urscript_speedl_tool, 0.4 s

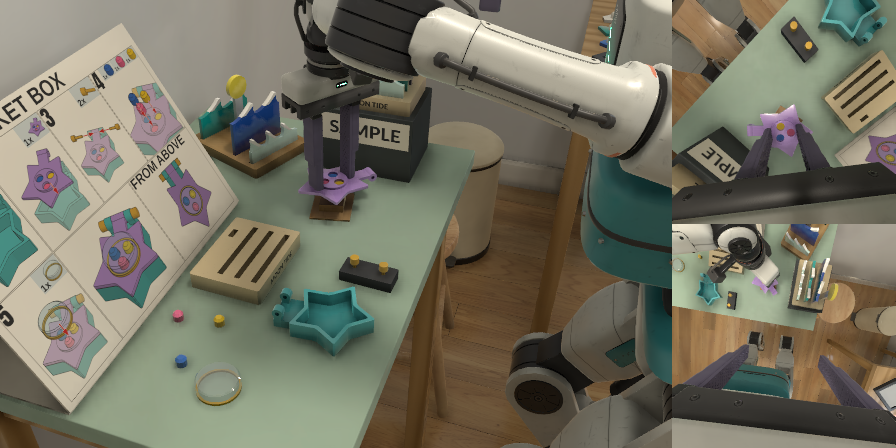R 204 304 919, 0 100 0, 32 0 95, 128. L -10 568 884, 0 100 0, -82 0 -58, 44. Base. Camera 630, 0 60 80, 100 1 0

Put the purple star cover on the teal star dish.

speedl(in_tool([0.000, 0.000, 0.000, 0.00, 0.00, 0.00]), a=5) # right
rq_move(0) # right
speedl(in_tool([0.098, 0.068, -0.029, 0.01, 0.01, -1.26]), a=5) # left
rq_move(175) # left
set_base([0.000, 0.000, 0.000])
